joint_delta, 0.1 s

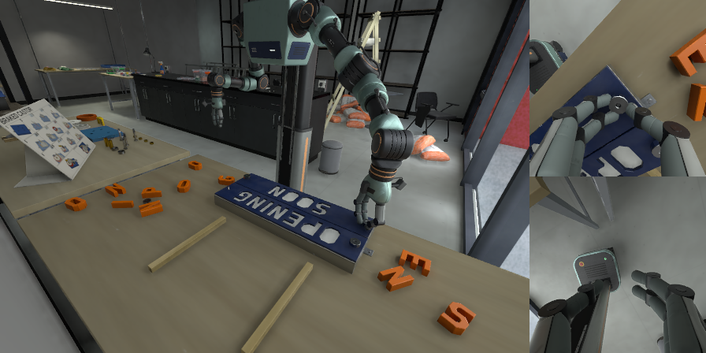R joints -33 11 134 9 -99 107, 240 -261 106, 0 0 -100, -17 -99 0, 38, tips 0 -28 145, 12 27 146, -12 27 146. L joints 12 55 34 61 -73 -166, 314 718 62, -2 -6 -100, 47 88 -6, 12, tips 0 19 144, 12 -16 147, -12 -6 144. Torso joints 906. Base. Camera 879 957 479, -56 -69 -46, -78 62 3

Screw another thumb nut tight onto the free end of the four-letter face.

R498499501499501500500t500500500i500500500m500500500 L498501500498500502488t500492497i500509497m500503498 B500500500
